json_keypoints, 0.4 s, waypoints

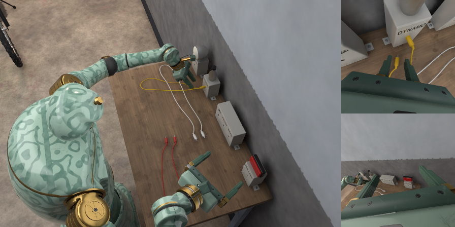R 480 -259 433, 88 41 -25, 41 -91 -4, 110. L 638 357 42, 48 -34 -81, -58 -82 1, 34. Base. Camera 241 -530 1226, 17 52 -84, 95 -30 0
{"right": {"points": [374.6, -308.2, 463.7, 452.7, -199.9, 435.9, 506.6, -318.1, 430.4]}, "left": {"points": [580.6, 398.7, 138.8, 622.4, 335.4, 41.9, 653.7, 379.5, 41.6]}, "base": [0.0, 0.0, 0.000]}

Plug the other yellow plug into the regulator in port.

{"right": {"points": [374.3, -308.1, 463.8, 452.5, -199.7, 436.0, 506.3, -317.9, 430.6]}, "left": {"points": [580.4, 399.4, 133.6, 621.6, 336.1, 36.5, 653.8, 379.6, 36.9]}, "base": [0.1, 0.0, 0.000]}
